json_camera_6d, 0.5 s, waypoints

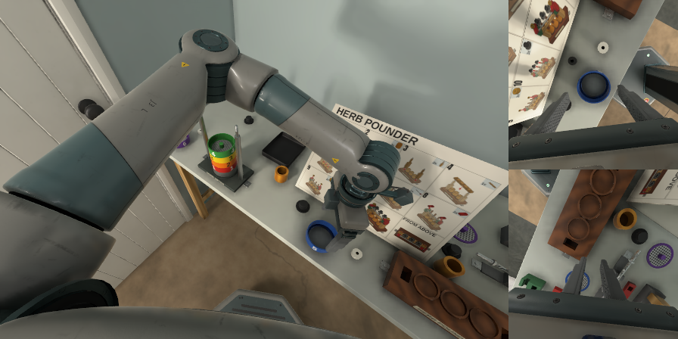R 603 289 433, -1 61 79, 29 -76 58, 31. L 203 154 554, 1 61 79, -11 79 -61, 106. Base. Head 8 52. Camera 622, 0 -61 -79
{"right": {"position": [0.603, 0.289, 0.433], "rotation": [-0.958, -0.233, 0.168, 0.287, -0.759, 0.585], "gripper": 0.031}, "left": {"position": [0.203, 0.154, 0.554], "rotation": [0.994, 0.082, -0.071, -0.108, 0.786, -0.609], "gripper": 0.106}, "base": [0.000, 0.000, 0.000], "head": [0.141, 0.908]}

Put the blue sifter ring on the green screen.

{"right": {"position": [0.689, 0.350, 0.402], "rotation": [-0.958, -0.228, 0.175, 0.287, -0.758, 0.585], "gripper": 0.031}, "left": {"position": [0.203, 0.154, 0.553], "rotation": [0.994, 0.082, -0.070, -0.108, 0.786, -0.609], "gripper": 0.106}, "base": [0.000, 0.000, 0.000], "head": [0.141, 0.907]}
